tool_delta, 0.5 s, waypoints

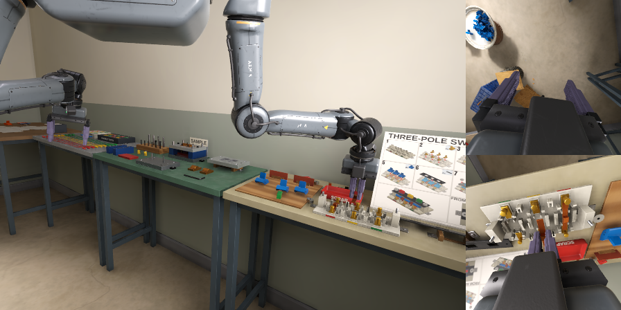R 407 261 730, 10 98 17, -84 -1 54, 11. L -591 157 871, -21 97 10, 90 15 41, 94. Base. Camera 334, 1 21 98, 100 -5 0

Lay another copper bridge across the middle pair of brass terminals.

R508491516501500500489 L501500500 B500500500
